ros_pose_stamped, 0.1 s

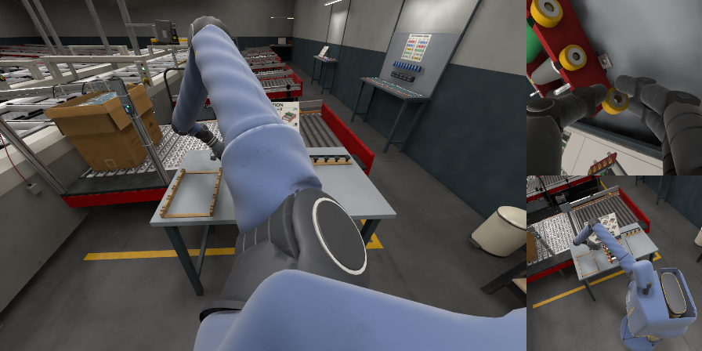R 446 -892 60, -64 -16 -75, 77 -24 -60, 15, tips 0 -20 176, 15 10 175, -15 26 180. Base. Head -74 37. Camera 80 -93 652, 22 -77 -60, -96 -28 0
pose: {position: {x: 0.4463, y: -0.8916, z: 0.0599}, orientation: {x: -0.721, y: -0.598, z: 0.316, w: 0.151}}
gripper: {position: 0.0149}
thumb: {thumb_x: 0.0000, thumb_y: -0.0196, thumb_z: 0.1760}
index: {index_x: 0.0152, index_y: 0.0096, index_z: 0.1746}
middle: {middle_x: -0.0152, middle_y: 0.0261, middle_z: 0.1795}
base: {forward: 0.0000, left: 0.0000, turn_left: 0.000}
head: {pan: -1.288, tilt: 0.640}

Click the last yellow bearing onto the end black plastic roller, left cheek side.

pose: {position: {x: 0.4424, y: -0.8934, z: 0.0590}, orientation: {x: -0.817, y: -0.454, z: 0.332, w: 0.128}}
gripper: {position: 0.0001}
thumb: {thumb_x: 0.0000, thumb_y: -0.0126, thumb_z: 0.1730}
index: {index_x: 0.0152, index_y: 0.0110, index_z: 0.1752}
middle: {middle_x: -0.0152, middle_y: 0.0074, middle_z: 0.1735}
base: {forward: 0.0001, left: 0.0000, turn_left: 0.000}
head: {pan: -1.287, tilt: 0.640}
